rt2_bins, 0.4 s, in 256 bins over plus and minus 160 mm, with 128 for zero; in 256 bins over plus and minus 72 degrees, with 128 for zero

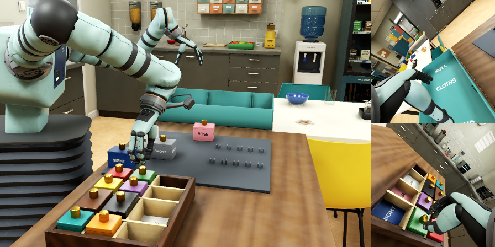R 367 -456 107, -2 -1 -100, -61 -79 2, 16, tips 11 24 105, 19 52 106, 3 53 106. L 565 242 241, 0 0 -100, -100 0 0, 81, tips 13 10 103, 18 -89 104, 3 -90 105. Base. Camera 357 -1286 438, 12 95 -28, 99 -12 1

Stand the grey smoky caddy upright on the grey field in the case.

0 148 202 138 128 127 130 137 129 123 127 128 136 127 129 134 127 128 128 128 128 128 128 0 128 128 128 128 128 128 128 128 128 128 128 128
